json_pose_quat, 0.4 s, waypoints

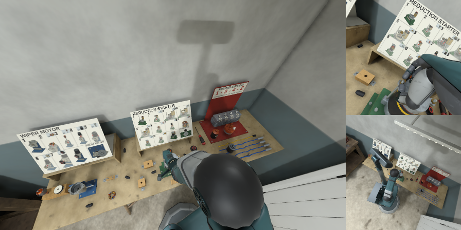R 46 482 219, -17 13 -98, 26 96 8, 7, tips 17 32 106, 18 63 108, 7 44 69. Base. Head 62 50. Camera -24 241 961, 30 57 -77, 88 -47 0
{"arm": {"position": [0.046, 0.482, 0.219], "rotation": [0.095, -0.125, -0.986, -0.053], "gripper": 0.007, "thumb": [0.017, 0.032, 0.106], "index": [0.018, 0.063, 0.108], "middle": [0.007, 0.044, 0.069]}, "base": [0.000, 0.000, 0.000], "head": [1.081, 0.871]}

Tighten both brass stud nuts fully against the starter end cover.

{"arm": {"position": [0.049, 0.482, 0.220], "rotation": [-0.022, 0.025, -0.999, -0.017], "gripper": 0.006, "thumb": [0.017, 0.031, 0.106], "middle": [0.007, 0.043, 0.074]}}
